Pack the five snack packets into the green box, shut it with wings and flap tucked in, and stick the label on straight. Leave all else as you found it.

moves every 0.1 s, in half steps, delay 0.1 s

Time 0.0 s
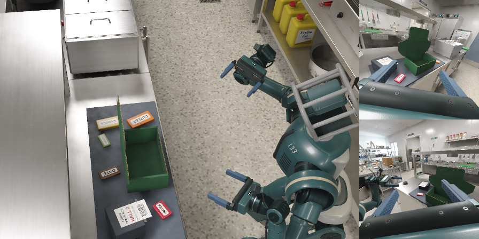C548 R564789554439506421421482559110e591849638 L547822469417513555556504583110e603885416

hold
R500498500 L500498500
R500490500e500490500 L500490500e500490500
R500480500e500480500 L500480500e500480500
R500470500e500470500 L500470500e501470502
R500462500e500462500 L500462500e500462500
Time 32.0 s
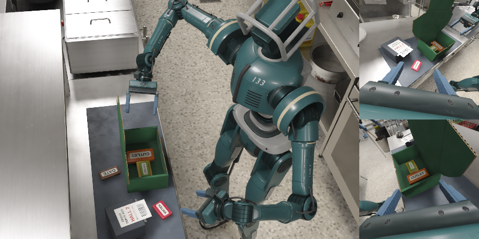C548 R475845568495561421400500507099e513789675 L523835456435556551562501579077e619837459

R405486555498514501500 L461602498500530500500e438502507
R397478544492518502500 L461590507500524500500e440500510
R395474536487520502500 L463572516500516500500
R395478536492520502500 L478540514497508499500
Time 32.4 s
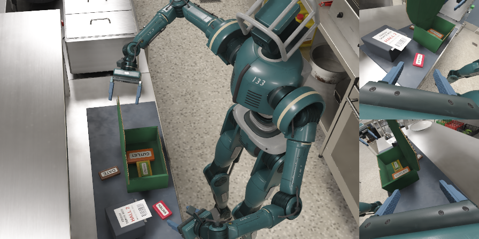C548 R455842581487561422401500517100e514788675 L515856456448557564577500563077e606837460

R405486537496518502500 L493514504
R441492525
R479498511
hold
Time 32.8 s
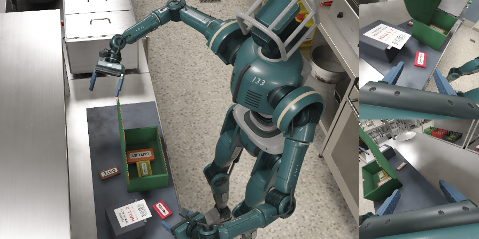C548 R437839588478557421404500527100e510791672 L512861458451558565580500560077e603837461

hold
hold
hold
L488516520
L474532542
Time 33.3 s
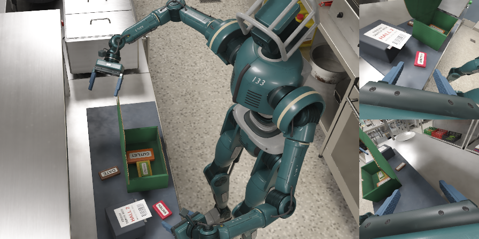C548 R436839588477557421404500528100e510791672 L512861458450558565579500561077e603837461

L465542558
L463542559
L469540549
L477536539
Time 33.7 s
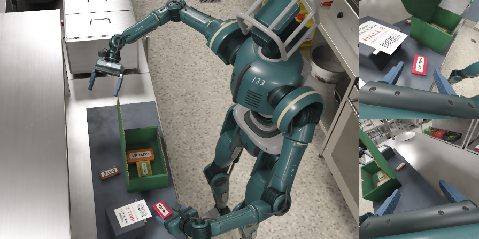C548 R436839588477557421404500528100e510791672 L506869468450558565580500561077e600841466

L484530526
L488524517
L493514508
hold
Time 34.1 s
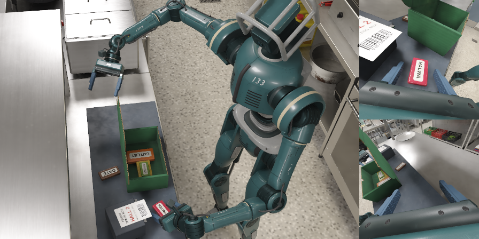C548 R436839588477557421404500528100e510791672 L502876474451558565580500561077e597843470

hold
L500500500500500500463
hold
hold
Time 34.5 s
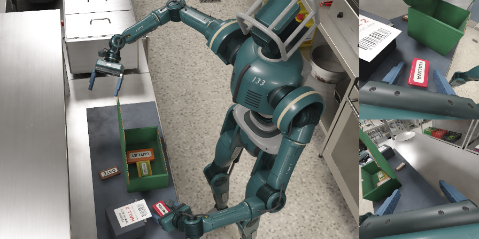C548 R436839588477557421404500528100e510791672 L501876475450558565580500561070e597843470

hold
hold
hold
hold
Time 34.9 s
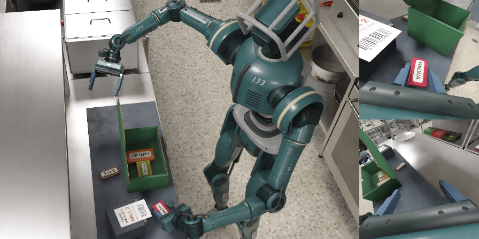C548 R436839588477557421404500528100e510791672 L501876475450558565580500561044e597843470

hold
L502498499500500500494
L505486493e503502501
L512470485
L518454478
L520448474
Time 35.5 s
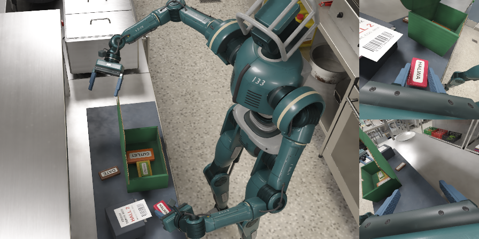C548 R436839588477557421404500528100e510791672 L503872473450558565579500561044e598843470

L513464482
hold
hold
hold
L494466519503504501500
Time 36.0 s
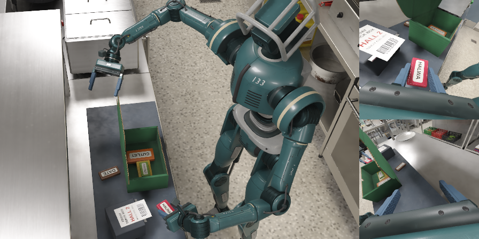C548 R436839588477557421404500528100e510791672 L505866470450558565579500561044e600841467

L486434539504508503500
L478424563504512503500
L475434578504516503500e462496513
L476446589503516501500e459500521
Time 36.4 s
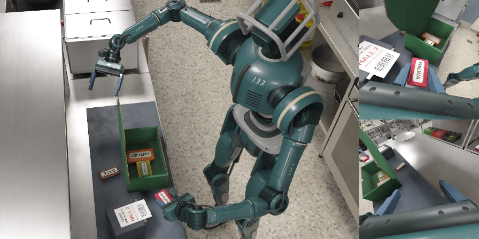C548 R436839588477557421404500528100e510791672 L503855477453556568582500557044e597840466

L476458593500514500500e461502524
L476474598497512499500e460502527
L472488599495514498500e455500532
L466500600494516496500
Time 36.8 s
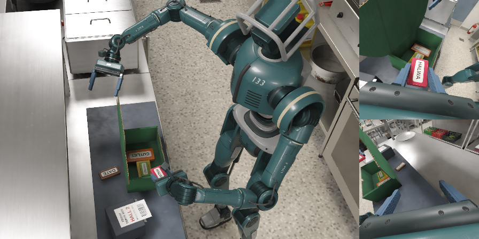C548 R436839588477557421404500528100e510791672 L497846497460556573588500548044e588840471

L462508598494518496500
L459518595495520498500
L457526592497522499500
L456540585500520500500
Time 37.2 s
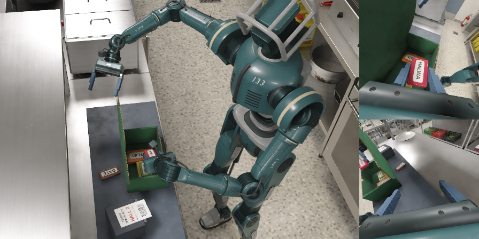C548 R436839588477557421404500528100e510791672 L489848518472560575594500535044e576838479

L460552576500516500500e450486557
L469562563501512502500
L476564550504508503500
L484556535504504503500
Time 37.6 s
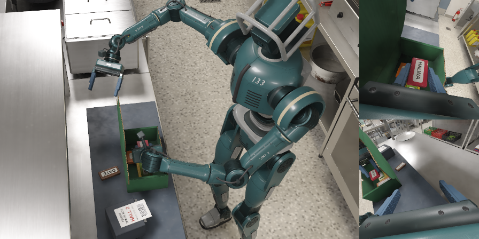C548 R436839588477557421404500528100e510791672 L481858534482560578597500523044e565834490

L491544522503502501500
L496532513
L496522509502500499515
L497514504
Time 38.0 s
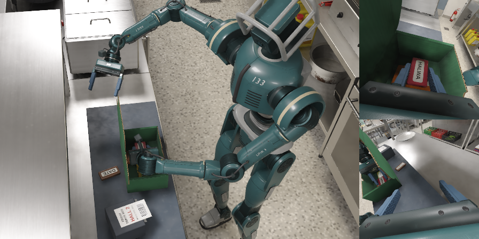C548 R436839588477557421404500528100e510791672 L479868540484558580598500520044e562834495

hold
hold
hold
hold
L505472488
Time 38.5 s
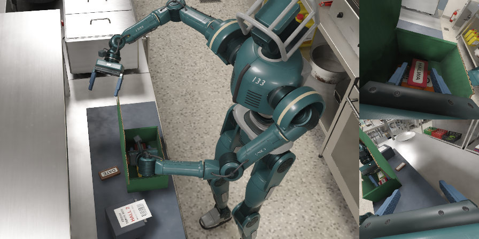C548 R436839588477557421404500528100e510791672 L478870540484557580598499520059e562834496

L512444476500498500500
L522424460498492501500
L535416449500486500497e543522456
L543414440500480500500e553526455
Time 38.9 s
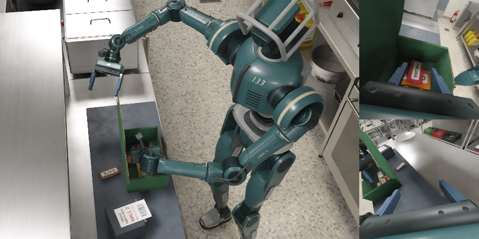C548 R436839588477557421404500528100e510791672 L481860536481558579597500523059e565835490

L548420435502478499494
L548426431502476499500
L548428426502474499500
L545428421500476500500
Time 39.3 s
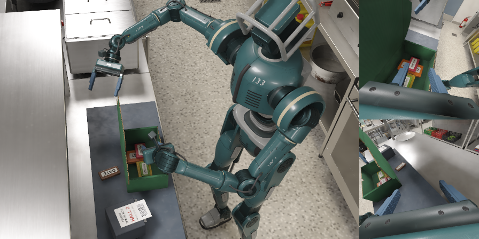C548 R436839588477557421404500528100e510791672 L490843522468558575592500539050e577839480

L541430418500478500500e536494460
L536430417502480499500
L535434415502480499500
L538434411500480500500
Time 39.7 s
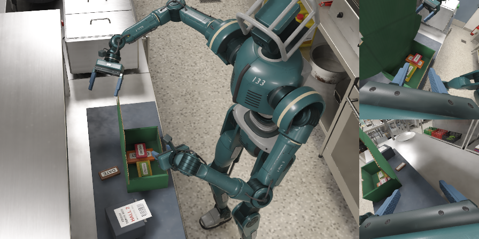C548 R436839588477557421404500528100e510791672 L499828505456558569584500554050e585838471

L541436412500480500500e527478460
L541434412500480500500
L538440420500480500500
L523462448500486500500
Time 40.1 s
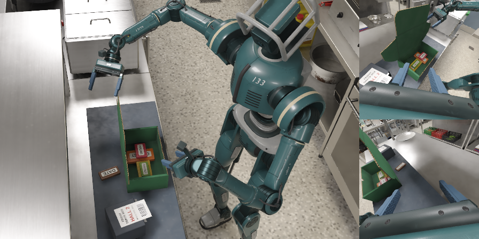C548 R436839588477557421404500528100e510791672 L508814486446558561575500566050e591833462

L509486482
hold
hold
hold
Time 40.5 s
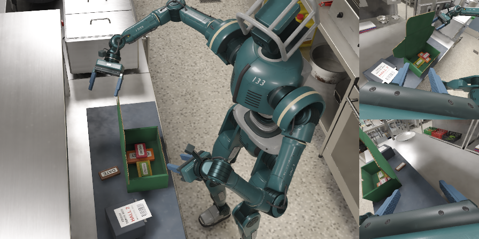C548 R436839588477557421404500528100e510791672 L511809480442558558571500571050e594831458

B499497505
B498492515
B496486527
B495480537
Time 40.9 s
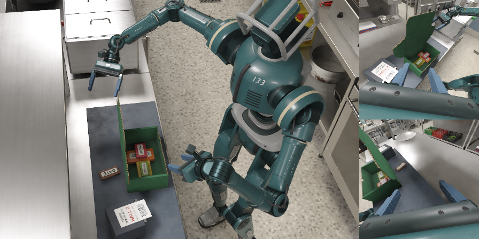C548 R436839586479557421403500526100e508791671 L512809479441558557570500572050e595831459

B494474546
L498500501 B493470553
B492467559
B492465564
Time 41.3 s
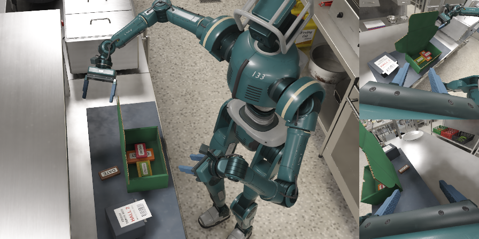C548 R432839575489557419401500513100e493791669 L521809479434558549560500580050e606831470

B492463566
B492463566
B492464564
B493466562
